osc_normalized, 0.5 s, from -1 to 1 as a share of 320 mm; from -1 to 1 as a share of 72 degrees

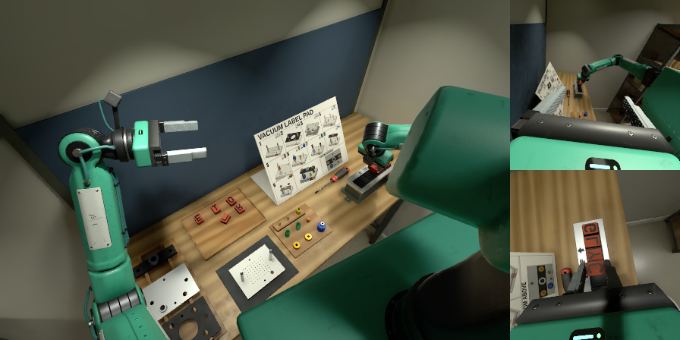R 502 -528 984, 8 -44 -89, -98 -20 1, 35. L 518 103 1343, -13 -98 -16, -98 11 14, 110. Camera 78 161 1696, 62 -27 -73, -43 -90 -2

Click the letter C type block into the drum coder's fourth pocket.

[-0.002, 0.003, -0.013, 0.000, 0.000, 0.000, 0.64, 0.000, 0.000, 0.000, 0.000, 0.000, 0.000, -1.00]
